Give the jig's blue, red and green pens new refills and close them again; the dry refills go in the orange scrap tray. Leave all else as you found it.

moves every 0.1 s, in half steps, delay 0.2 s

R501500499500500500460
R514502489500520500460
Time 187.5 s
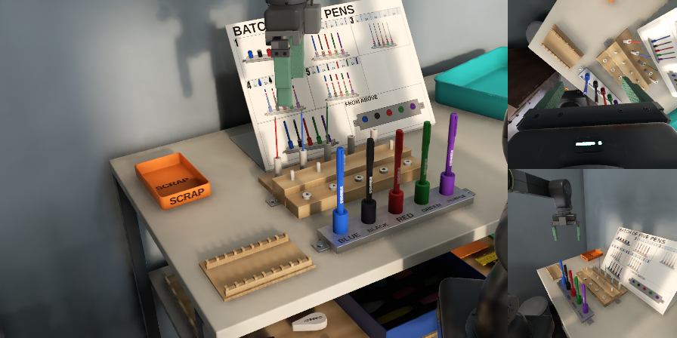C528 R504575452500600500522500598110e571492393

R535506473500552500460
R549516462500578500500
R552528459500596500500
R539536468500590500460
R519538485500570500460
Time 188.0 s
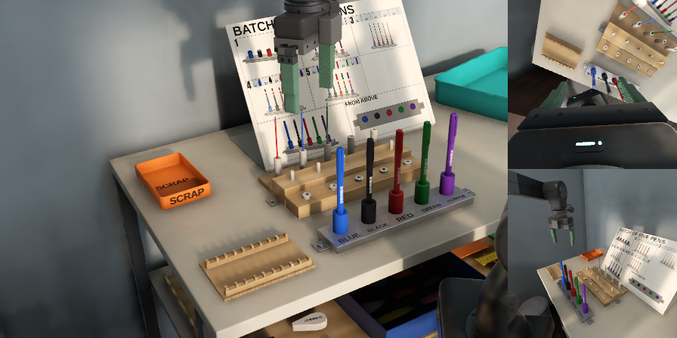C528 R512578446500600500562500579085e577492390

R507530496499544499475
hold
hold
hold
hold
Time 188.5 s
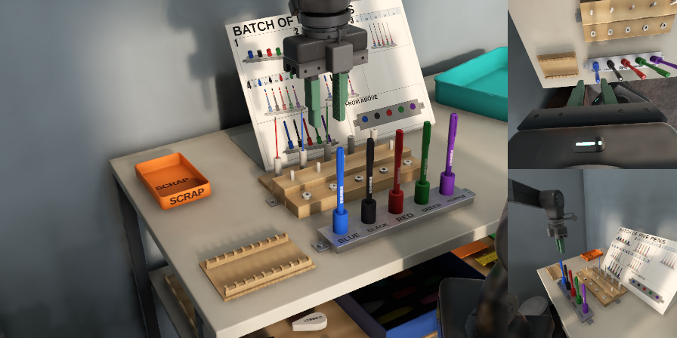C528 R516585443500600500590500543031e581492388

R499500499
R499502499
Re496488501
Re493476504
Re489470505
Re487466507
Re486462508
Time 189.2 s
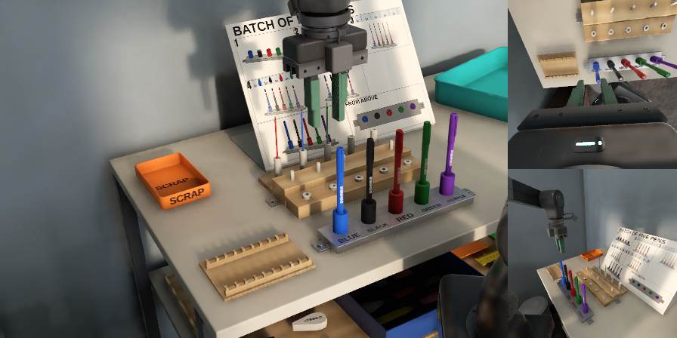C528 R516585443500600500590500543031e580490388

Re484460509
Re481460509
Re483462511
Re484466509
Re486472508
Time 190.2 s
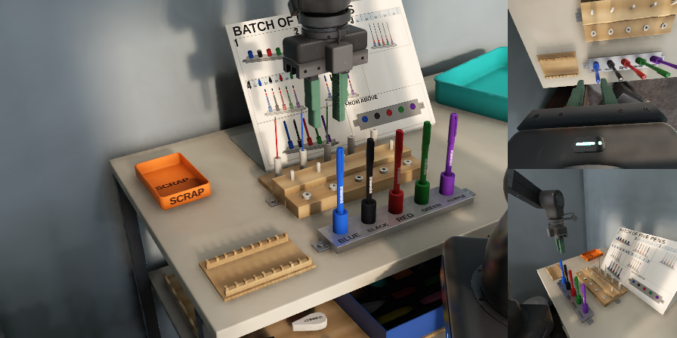C528 R516585443500600500590500544031e571473393

hold
hold
R511512495501500501491
R523524489
R523534489
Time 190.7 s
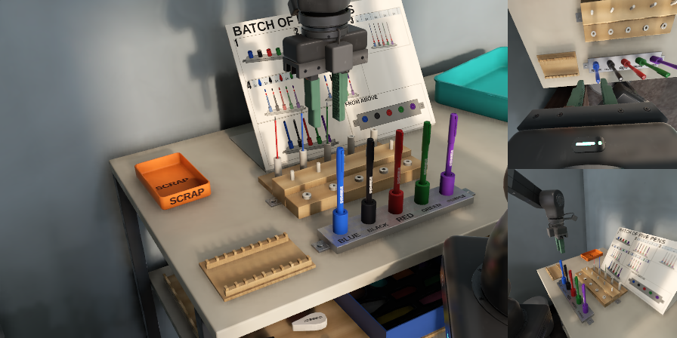C528 R516586443500600500590500544031e571473393

R516542493
R509544497
R503538500
R500532500
R501526499
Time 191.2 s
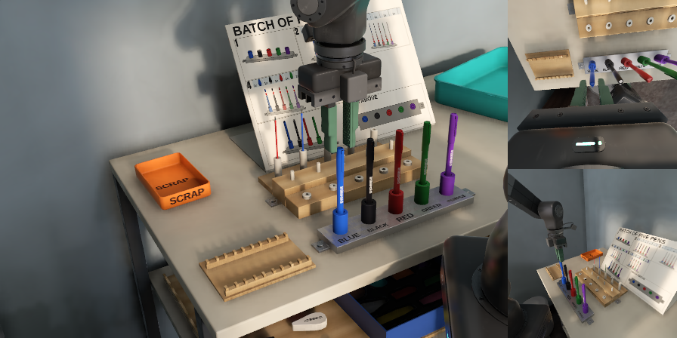C528 R520596441500600500590500544022e569473395

R501514499
hold
hold
R499498499500500500478
hold
R501500499
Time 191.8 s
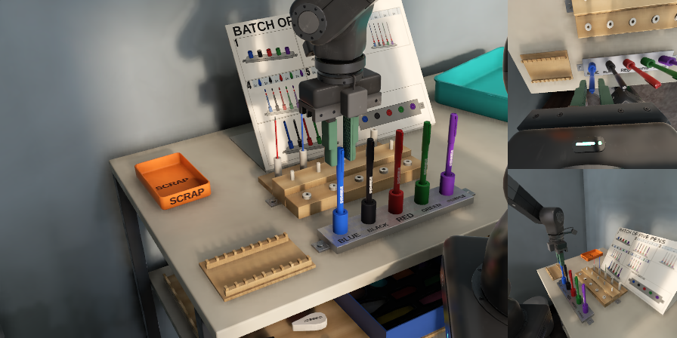C528 R520601441500600500590500544022e564474397

hold
hold
hold
R500498500
R500486500
R500470500
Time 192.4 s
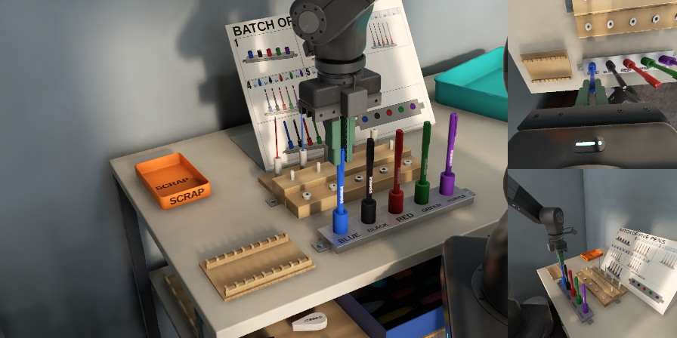C528 R520601441500600500590500544010e564474397

R501448499
R500438500500502500500
R494456511500512500500
R487486527500526500500
R475514549499538499500
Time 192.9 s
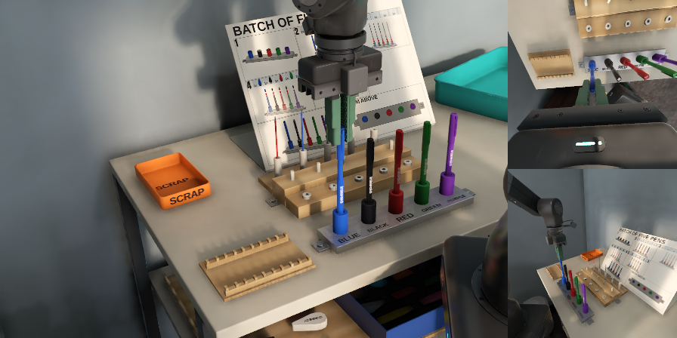C528 R520591441500600501590500543010e572473393

R466530568500546500500
R461538575500550500500
R463538577500552500500
R463538577501552501500
R464540573501552501500
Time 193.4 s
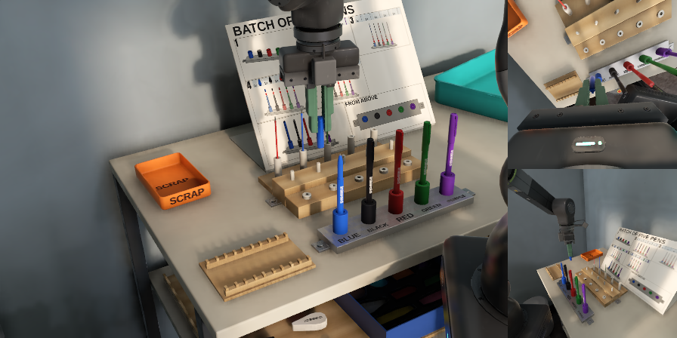C528 R513594456500600499600500508010e559475403

R469548563503552500500
R476552550503548500500
R487546529501538501500
R496536510500526500500
R500518500500512500500
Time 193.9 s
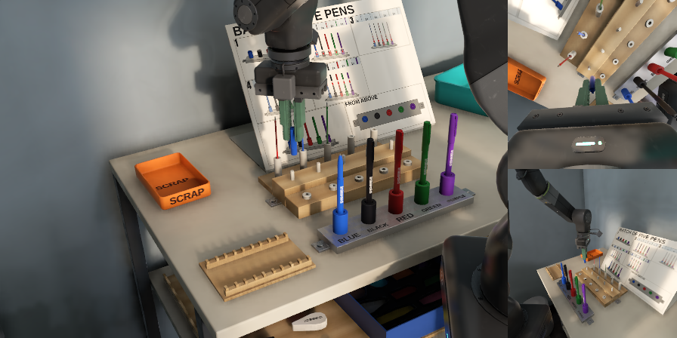C528 R504607474500600500591500459010e542483420

R500504497
hold
hold
hold
hold
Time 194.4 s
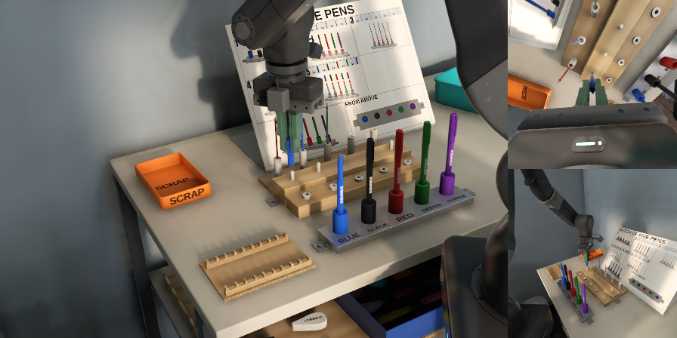C528 R503612476500600500586500449010e538486424

R503498497
hold
R502498496
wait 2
R501498499
R501504499
R503514500
R504522499
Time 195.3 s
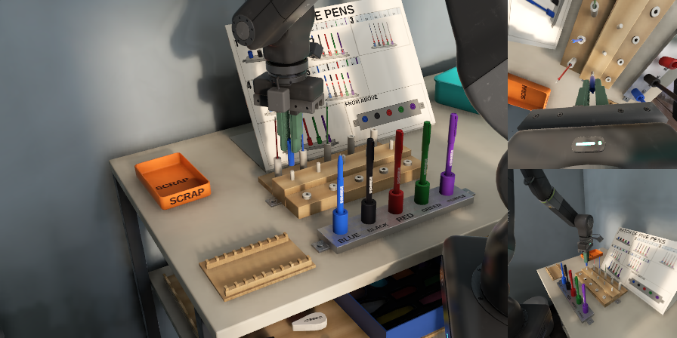C528 R503612476500600500586500449010e539485424

R501524499
R500522497
R500522497
R501516499
hold
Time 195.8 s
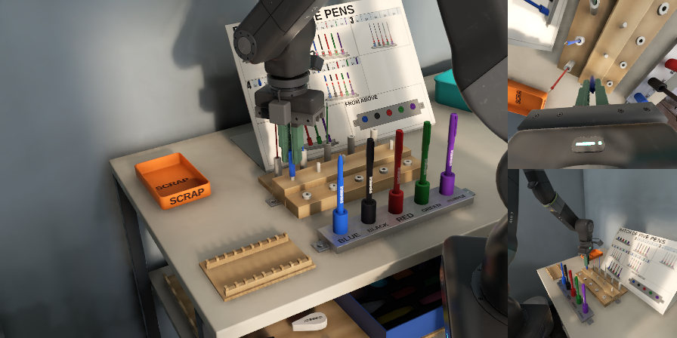C528 R504618476500600500586500449010e536488426

hold
R501500499501500501510
hold
hold
hold
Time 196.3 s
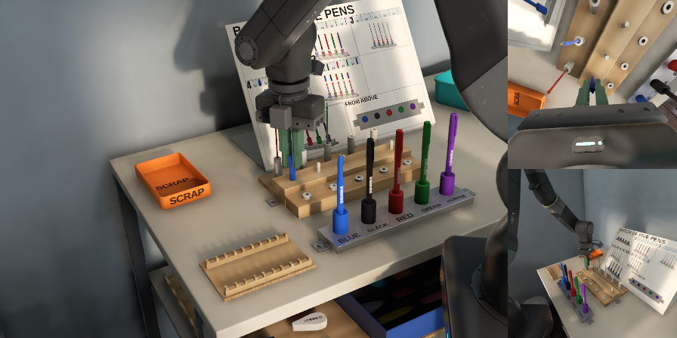C528 R504620476499600500586501449010e535488427

R500494497
R500470497
R502446496500506500500
R510428485500530500500
R516424468500556500500
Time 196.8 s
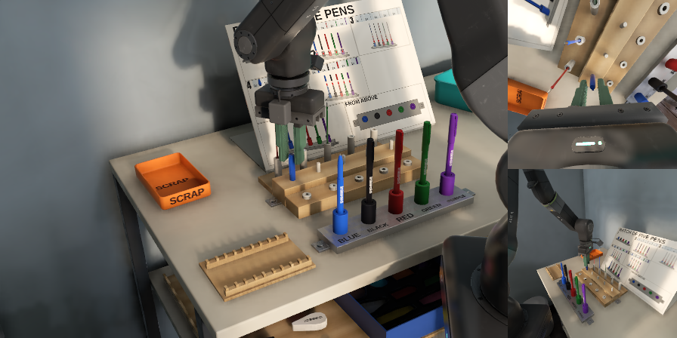C528 R503616476499600500586501448020e536487426

R527438444500568500500
R537458423499570499500
R542466413499568499500
R542470413500566500500
R542472416500564500500
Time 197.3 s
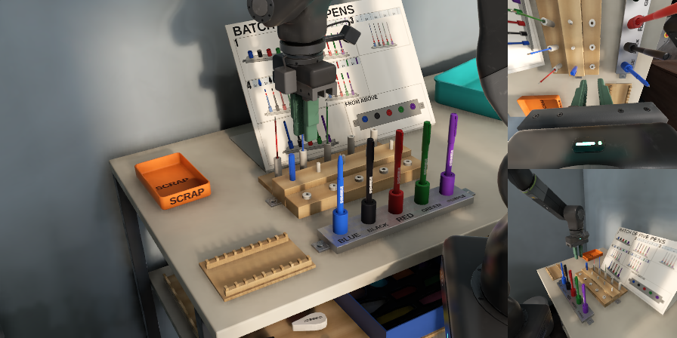C528 R510600462500600500546500411020e550478411

R539476422499560499500
R528494440499556499500
R518514461500548500500
R508532482499528501500
R502538496
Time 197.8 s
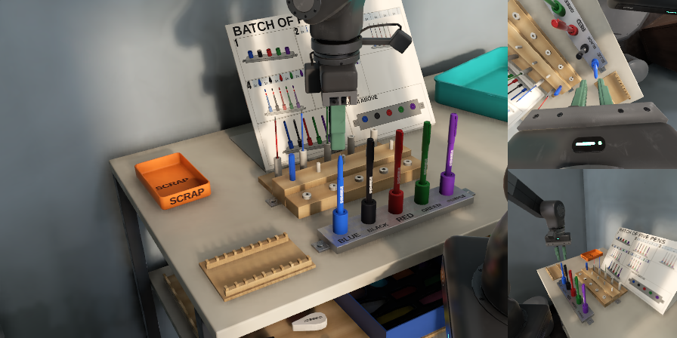C528 R520595442500600501490501400020e567473396

R500526500
hold
R501500499
hold
hold
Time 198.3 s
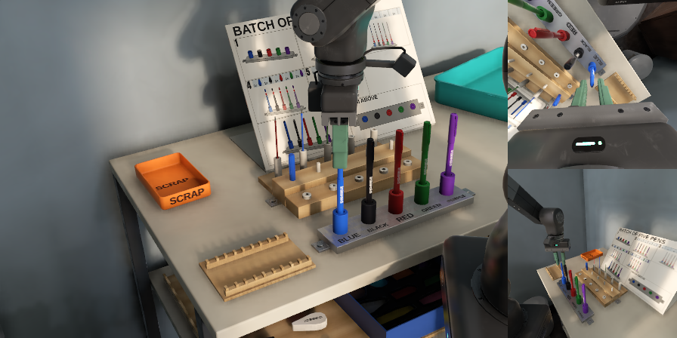C528 R520601441499600500483500402020e564474397

hold
R500500500
R499500501
hold
hold
hold
R500500500500500500487
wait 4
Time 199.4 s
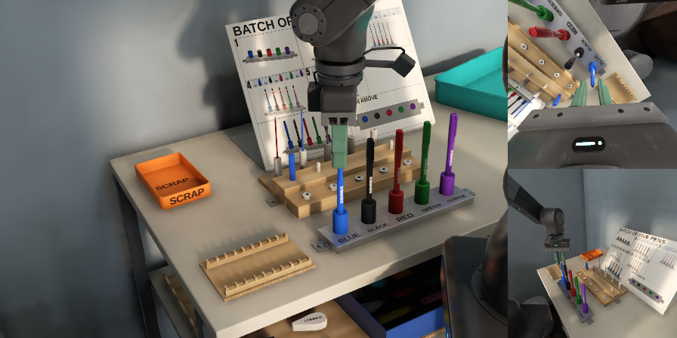C528 R520602441499600500483500402020e563474398

hold
R500500497501482499500
R500500497501450499497
R501500499500422500506
R500500500500404500500
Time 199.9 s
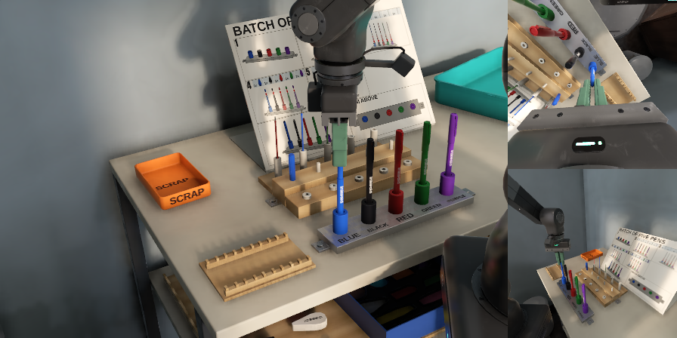C528 R520602441500600500488500401007e563474398

R500500500500394500500
R500500500500392500500
R501500499500392500500
R501500499500392500500
R501500499500392500500
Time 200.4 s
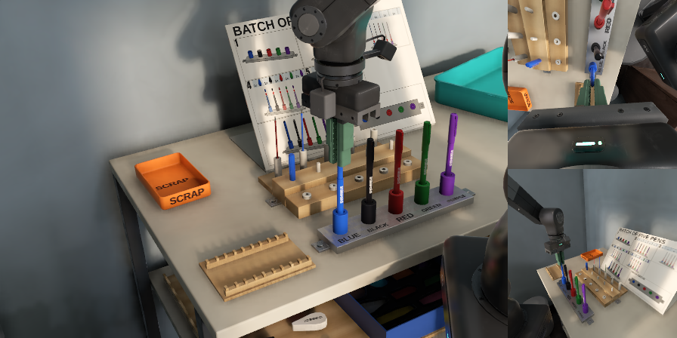C528 R520602441500600500571501429007e564474398

R500500500500392500500
R500500500500392500500
R500500500501392499500
R500500500501392499500
R500500500500392500500
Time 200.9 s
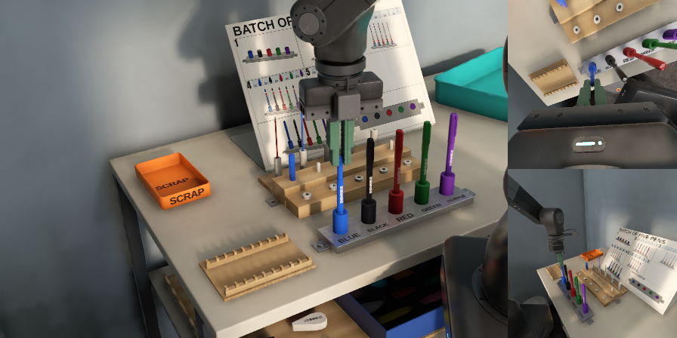C528 R520602441499600500597501525007e564474398

R500500500500390500500
R501500499500390500500
R501500499500392500500
R500500500500392500500
R500500500500392500500
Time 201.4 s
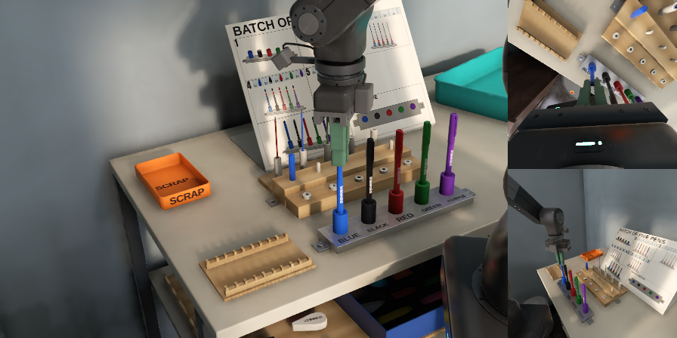C528 R520602441500600500527500596007e564474398

R500500500500392500500
R500500500500392500500
R500498500501392501500
R500498500501392501500
R500500500500392500500
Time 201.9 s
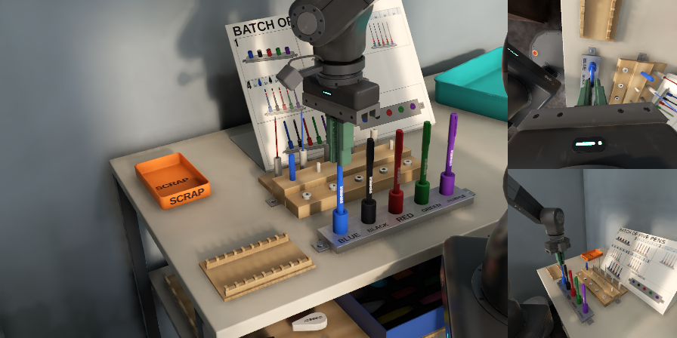C528 R520601441500600500431500573007e563474398

R501498499500392500500
R501498499500392500500
R500500500500398500500
R499500499500410500500
R500500500501436501500
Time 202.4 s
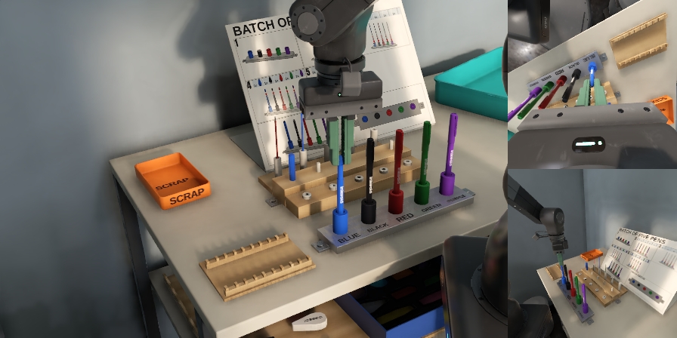C528 R520601441500600500402500478007e564474398

R500500500501472501500
R501500499500494500500
hold
hold
R500500500500500500510
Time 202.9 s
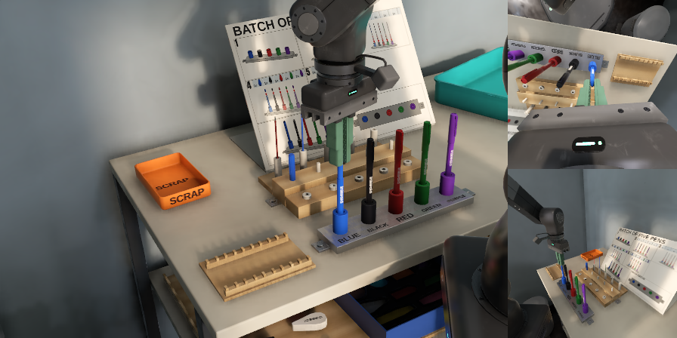C528 R520601441500600500424500436007e564474398

R500500500500500500508
hold
hold
hold
R501498499500520500500
R501498499500554500500
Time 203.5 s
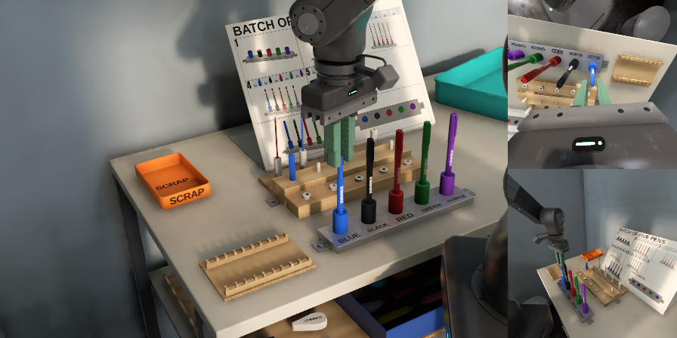C528 R520601441500600500424500436015e563474398

R500500500500582500500
R499500499500598500500
R499500499500606500500
R501500499500608500500
R501500499500608500500
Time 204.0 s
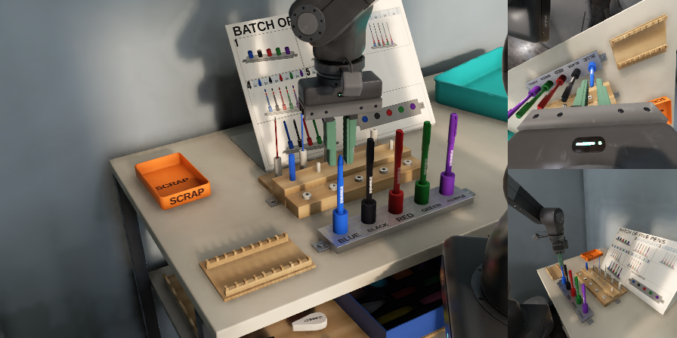C528 R520601441500600500400500497015e564474398

R500498500500608500500
R500498500500608500500
R500500500500608500500
R501500499500608500500
R501500499500608500500
